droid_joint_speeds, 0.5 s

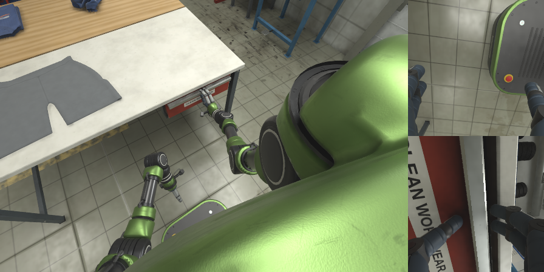R joints 28 14 48 91 -24 -104, 674 -423 737, 97 -3 26, -26 1 97, 36, tips 0 -26 145, 12 27 146, -12 27 146. L joints -35 6 72 23 -111 37, 340 -14 600, 0 0 -100, -100 0 0, 126, tips 0 75 145, 12 -74 147, -12 -74 147. Torso joints 557. Base. Head -34 62. Camera 85 -37 1544, 39 -26 -89, -56 -83 0

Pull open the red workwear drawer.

[0.00, -0.02, 0.04, -0.04, 0.00, 0.04, 0.83, 0.000, 0.014, 0.000, 0.000, -0.013, 0.000, 0.000, -0.013, 0.000, 0.00, 0.00, 0.00, 0.00, 0.00, 0.00, 0.00, 0.000, 0.000, 0.000, 0.000, 0.000, 0.000, 0.000, 0.000, 0.000, 0.000, 0.000, 0.000, 0.000, 0.00, 0.00]
